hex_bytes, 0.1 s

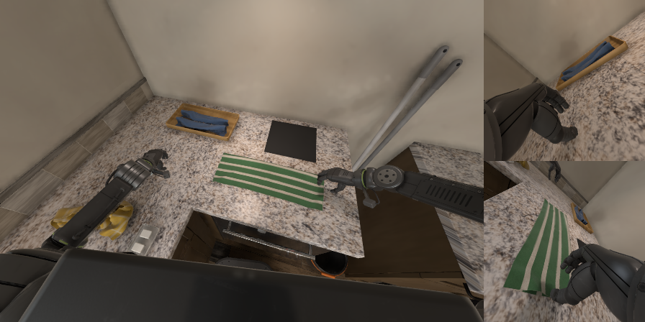R 326 564 281, -6 100 5, -77 -8 63, 38, tips 12 14 104, 18 65 105, 3 65 105, -10 65 102, -23 67 92. L -318 544 381, -3 96 29, 10 29 -95, 34, tips 12 -16 104, 18 -63 105, 3 -63 105, -11 -63 102, -23 -65 92. Base. Head 6 54. Camera 1543, 0 81 58, 100 0 0

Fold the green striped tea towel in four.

7F580484581D815734883800800800800800800800800800800800800800800800800800800800800800927800800800800800800800800800800800800800800800800800800800800
